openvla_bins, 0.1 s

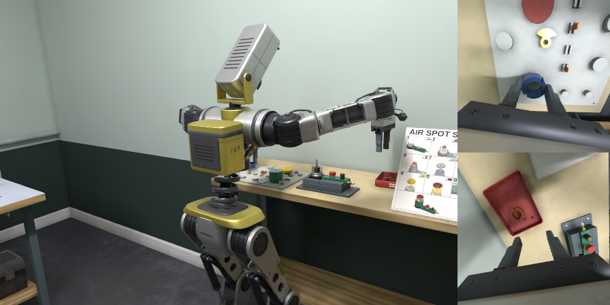R 616 -20 1553, 6 97 24, -73 20 -66, 50. L 109 53 1900, 6 97 23, -76 19 -61, 45. Base. Camera 536, -6 -97 -23

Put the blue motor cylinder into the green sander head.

128 128 128 128 128 128 117 128 114 124 128 130 128 82 128 128 128
